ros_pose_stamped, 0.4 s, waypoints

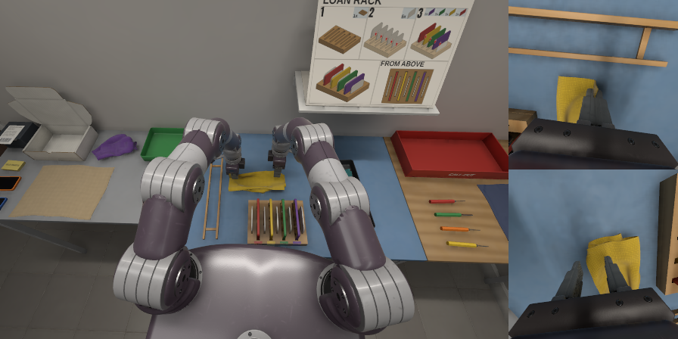R 552 -53 844, -5 0 -100, -100 0 5, 42. L 520 131 826, -4 0 -100, 100 -1 -4, 3. Base. Head 5 57. Camera 14 6 1678, 54 4 -84, 8 -100 0
right_pose: {position: {x: 0.5520, y: -0.0529, z: 0.8438}, orientation: {x: 0.707, y: -0.707, z: -0.020, w: 0.018}}
right_gripper: {position: 0.0415}
left_pose: {position: {x: 0.5200, y: 0.1313, z: 0.8255}, orientation: {x: -0.709, y: -0.705, z: 0.013, w: 0.012}}
left_gripper: {position: 0.0033}
base: {forward: 0.0000, left: 0.0000, turn_left: 0.000}
head: {pan: 0.080, tilt: 0.998}

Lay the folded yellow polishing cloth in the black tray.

right_pose: {position: {x: 0.5506, y: -0.0532, z: 0.8440}, orientation: {x: 0.707, y: -0.707, z: -0.024, w: 0.023}}
left_pose: {position: {x: 0.5198, y: 0.1313, z: 0.8252}, orientation: {x: -0.709, y: -0.705, z: 0.013, w: 0.012}}
left_gripper: {position: 0.0000}
base: {forward: 0.0001, left: 0.0000, turn_left: 0.000}
head: {pan: 0.081, tilt: 0.998}
